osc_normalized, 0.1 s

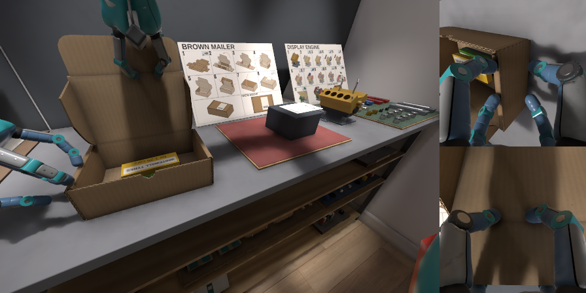R 529 -139 218, 54 -14 -83, 74 55 39, 43, tips 0 -28 123, 29 0 123, 0 28 123, -28 0 123. L 453 46 70, -14 -58 -80, -55 72 -43, 51, tips 0 32 123, 32 0 123, 0 -32 123, -32 0 123. Base. Head -35 31. Camera 149 -52 247, 69 -49 -52, -58 -81 0

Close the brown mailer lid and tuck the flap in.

[0.002, 0.001, 0.005, -0.027, -0.108, 0.000, 0.33, 0.000, 0.000, 0.000, 0.000, 0.000, 0.000, 0.000, 0.000, 0.000, 0.000, 0.000, 0.000, 0.000, 0.000, 0.000, 0.000, 0.000, 0.000, 0.21, 0.000, 0.000, 0.000, 0.000, 0.000, 0.000, 0.000, 0.000, 0.000, 0.000, 0.000, 0.000, 0.000, 0.000, 0.000, 0.000, 0.000]
